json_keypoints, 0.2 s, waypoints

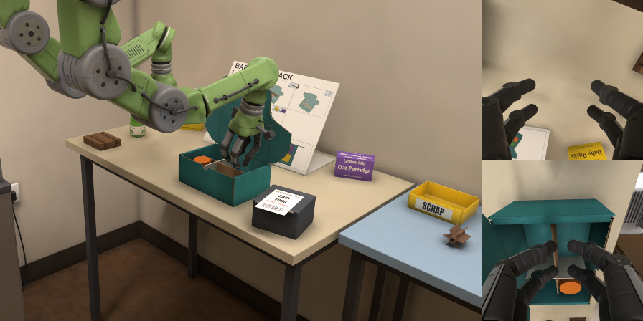R 536 -150 905, 0 25 -97, -100 0 0, 11, tips 18 -14 146, 18 14 146, -18 14 147, -18 -13 146. L 564 201 926, 5 2 -100, -27 96 1, 68, tips 19 42 146, 18 -42 147, -18 -41 146, -18 42 146. Base. Camera -423 -1032 1427, 69 62 -37, 69 -73 5
{"right": {"points": [536.0, -179.9, 1021.6, 551.9, -150.1, 905.4, 520.4, -150.1, 905.4], "thumb": [18.4, -13.6, 146.4], "index": [18.4, 13.9, 146.3], "middle": [-18.4, 13.7, 146.6], "ring": [-18.4, -13.5, 146.4]}, "left": {"points": [558.6, 198.5, 1045.7, 552.4, 243.1, 926.1, 576.5, 158.6, 925.6], "thumb": [18.7, 42.1, 146.4], "index": [18.4, -41.7, 146.7], "middle": [-18.4, -41.4, 146.5], "ring": [-18.4, 41.5, 146.3]}, "base": [0.0, 0.0, 0.000]}

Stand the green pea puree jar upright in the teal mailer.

{"right": {"points": [535.9, -179.6, 1021.7, 551.7, -149.9, 905.5, 520.5, -149.9, 905.4], "thumb": [18.4, -12.8, 146.4], "index": [18.4, 13.2, 146.3], "middle": [-18.4, 13.2, 146.6], "ring": [-18.4, -12.8, 146.4]}, "left": {"points": [569.8, 248.9, 1044.8, 562.1, 293.8, 925.3, 592.8, 211.0, 924.9], "thumb": [18.7, 42.3, 146.4], "index": [18.4, -42.1, 146.7], "middle": [-18.4, -42.1, 146.5]}, "base": [-0.1, -0.1, 0.000]}
